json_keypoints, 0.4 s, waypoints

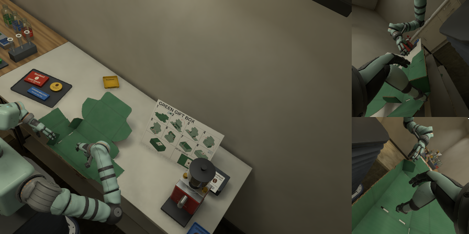R 352 -102 972, 1 12 -99, 5 99 12, 65, tips 13 1 104, 18 79 105, 3 78 105. L 302 121 960, 11 -39 -91, -25 88 -41, 81, tips 12 11 103, 18 -89 104, 3 -89 105. Base. Camera -137 -731 2316, 59 24 -77, 57 -80 19
{"right": {"points": [350.5, -116.6, 1091.1, 350.3, -144.3, 966.8, 354.2, -60.0, 977.1], "thumb": [12.9, 0.9, 104.5], "index": [17.8, 78.5, 105.3], "middle": [3.3, 78.5, 105.0]}, "left": {"points": [289.4, 168.1, 1069.5, 289.5, 165.2, 939.4, 314.6, 76.8, 980.3], "thumb": [12.5, 10.7, 103.0], "index": [18.0, -89.0, 104.2], "middle": [3.3, -89.1, 105.3]}, "base": [0.0, 0.0, 0.000]}

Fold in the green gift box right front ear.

{"right": {"points": [260.5, -209.1, 1073.3, 266.2, -222.4, 946.7, 269.0, -139.1, 967.1], "thumb": [13.0, -0.1, 104.3], "index": [17.8, 78.9, 105.2], "middle": [3.3, 78.3, 105.0]}, "left": {"points": [363.0, 46.0, 1082.2, 352.0, 89.6, 960.1, 376.8, -7.8, 964.5], "thumb": [12.5, 11.0, 102.8], "index": [17.9, -89.5, 104.0], "middle": [3.3, -89.4, 105.3]}, "base": [-0.1, 0.2, 0.000]}
